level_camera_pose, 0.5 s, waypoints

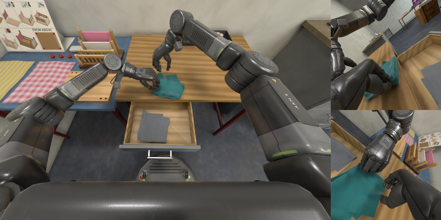R -9 414 485, 17 99 3, -99 17 2, 26, tips 15 26 125, 21 67 125, 4 67 125, -13 68 121, -27 70 109. L -54 455 385, 35 94 2, -93 35 -3, 0, tips 14 -34 125, 22 -48 125, 4 -50 126, -13 -47 121, -28 -48 109. Base. Head 0 54. Camera 1288, 0 87 49, 100 0 0
R498603371517599503401517502026t500500500i500500500m500500500r500500500l500500500 L487614346535594502407535497000t500500500i500500500m500500500r500500500l500500500 B500500500 E500500

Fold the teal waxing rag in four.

R522607361501600502400502491027 Lt502480493i498507497m500504498l500499500
